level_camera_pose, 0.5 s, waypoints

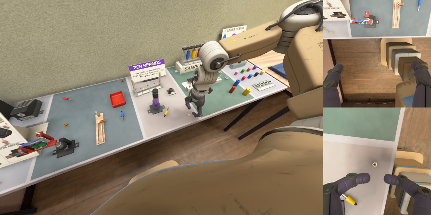R 161 486 330, 0 100 -1, 43 -1 -90, 22, tips 0 -20 130, 0 19 131. L -376 192 54, 0 100 0, 92 0 38, 126, tips 0 75 146, 0 -74 147. Base. Camera 1358, 0 81 59, 100 0 0
R540622332500600499543499410022t500500500i500500500 L406548263500600500592500538126t500500500i500500500 B500500500

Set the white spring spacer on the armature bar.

R541635334500600500543500410023
